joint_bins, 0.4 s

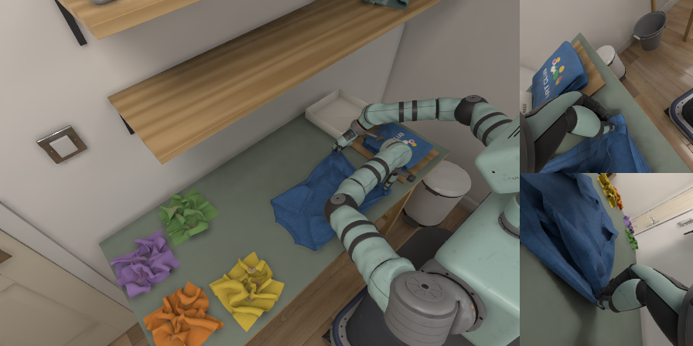R joints 68 57 -71 78 121 -44 -55, 600 -201 816, 27 -1 -96, 18 98 4, 0, tips 11 36 104, 18 40 105, 3 40 106. L joints 81 -3 -71 72 90 -90 35, 365 -189 817, -6 37 -93, -15 91 38, 0, tips 12 -40 103, 16 -52 105, 4 -51 105. Torso joints 216. Base. Camera 127 509 1720, 52 -35 -78, -63 -78 -7

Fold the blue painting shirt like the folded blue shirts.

129 127 128 127 127 128 129 0 128 128 128 128 128 128 128 128 128 128 129 128 129 128 128 128 0 128 128 128 128 128 128 128 128 128 128 128 128 128
